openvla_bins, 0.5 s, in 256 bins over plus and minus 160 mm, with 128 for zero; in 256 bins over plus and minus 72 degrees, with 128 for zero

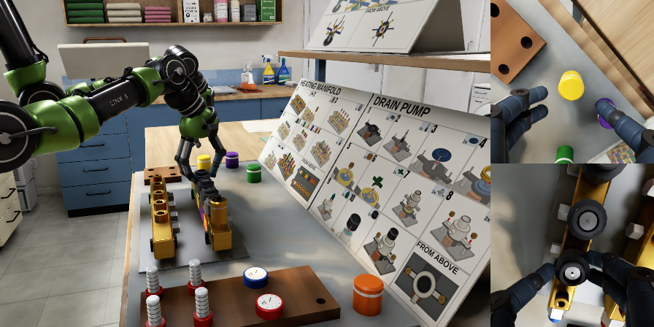R -100 22 897, 2 96 29, -83 18 -53, 33, tips 0 -27 146, 12 22 147, -12 23 147. L -123 -71 1147, 2 95 30, 58 -26 77, 54, tips 0 36 145, 12 -35 146, -12 -35 146. Base. Camera 377, -2 -95 -30

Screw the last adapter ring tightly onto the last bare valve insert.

128 128 127 130 227 159 26 128 148 121 128 117 123 128 116 123 128 128 128 128 128 128 109 128 128 128 128 128 128 128 128 128 128 128 128
